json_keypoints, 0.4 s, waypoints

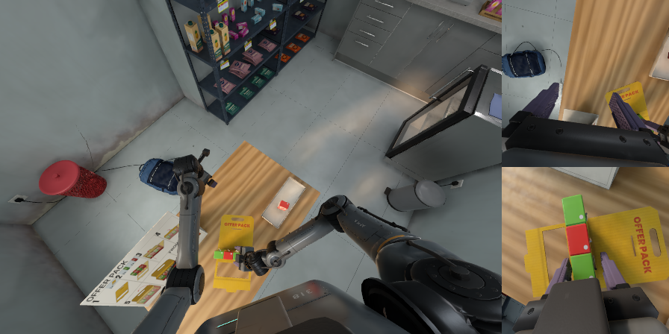R 132 79 77, 17 45 -88, 93 -36 0, 56. L 499 113 267, 8 -9 -99, -81 -59 -1, 94. Base. Head -17 69. Camera 213 -17 1010, 35 -11 -93, -30 -95 0
{"right": {"points": [111.1, 24.6, 182.6, 96.1, 92.2, 77.5, 167.2, 65.2, 77.4]}, "left": {"points": [489.0, 123.7, 386.1, 452.9, 79.6, 266.1, 544.7, 147.1, 267.8]}, "base": [0.0, 0.0, 0.000], "head": [-0.301, 1.199]}

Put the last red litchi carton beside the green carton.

{"right": {"points": [106.3, 0.1, 251.8, 93.4, 66.9, 145.8, 164.3, 39.2, 147.1]}, "base": [0.0, 0.1, 0.000], "head": [-0.303, 1.197]}
